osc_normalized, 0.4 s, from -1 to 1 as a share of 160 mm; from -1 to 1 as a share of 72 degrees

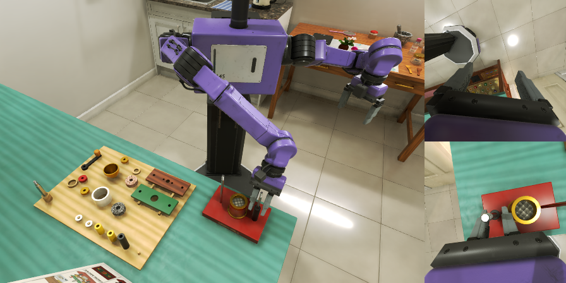R 577 55 888, 44 -24 -86, -48 -88 0, 30. L 290 409 1051, 0 0 -100, 87 50 0, 94. Base. Camera 978 -98 1553, -72 1 -69, 0 100 2

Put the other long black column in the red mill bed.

[0.001, 0.001, 0.114, 0.000, 0.000, 0.000, 0.36, 0.000, 0.000, 0.000, 0.000, 0.000, 0.000, -1.00, 0.000, 0.000, 0.000]
